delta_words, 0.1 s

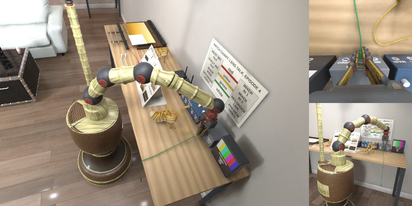R 380 940 581, 0 100 -1, -33 1 94, 9. Base. Camera 1854, 6 75 66, 100 -8 0

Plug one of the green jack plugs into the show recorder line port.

R left 2 tipaway 0 close 9 B500500500
